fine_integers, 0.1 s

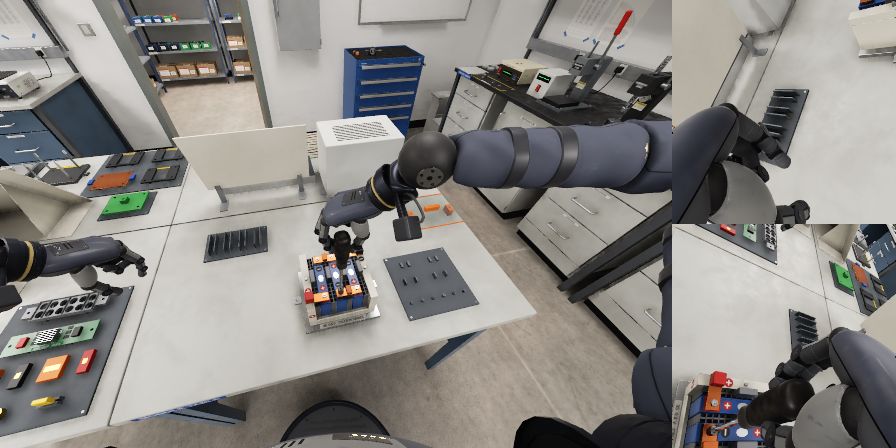R 405 -30 305, 1 0 -100, 25 97 1, 24, tips 15 27 124, 24 65 125, 6 67 125, -10 41 57, -22 41 52. L 389 401 242, 0 0 -100, -82 57 0, 19, tips 15 -23 125, 16 -70 125, 6 -43 74, -10 -40 66, -21 -39 59. Base. Camera 129 -3 674, 67 -4 -74, -5 -100 0
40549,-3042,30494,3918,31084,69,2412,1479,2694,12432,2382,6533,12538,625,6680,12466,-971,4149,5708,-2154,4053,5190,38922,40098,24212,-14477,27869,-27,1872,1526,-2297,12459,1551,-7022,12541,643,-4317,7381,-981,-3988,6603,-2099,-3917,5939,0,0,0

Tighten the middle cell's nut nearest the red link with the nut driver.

40457,-3129,30383,8862,30045,44,921,1676,4426,11960,2288,5484,12226,599,5830,12167,-976,4215,5597,-2154,4153,5090,38957,40059,24270,-14474,27860,-23,1860,1565,-2331,12461,1539,-6991,12539,636,-4368,7386,-987,-3982,6604,-2070,-3920,5943,11,14,-1
